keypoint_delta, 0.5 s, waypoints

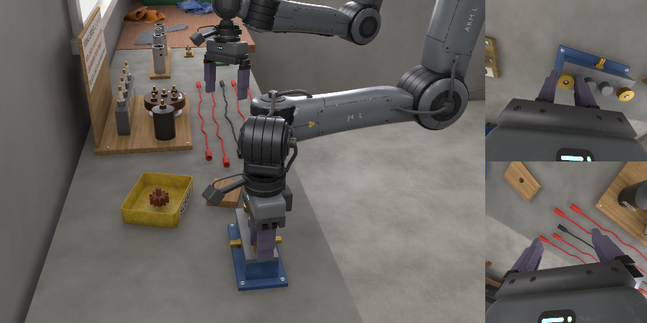R -39 435 1103, -3 99 -15, -78 7 62, 94. L 36 539 638, 0 100 0, -23 0 97, 35. Base. Camera 1465, 0 50 87, 100 0 0

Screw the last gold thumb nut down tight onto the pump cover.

R500500500 L500500500492500478509500521 B500500500
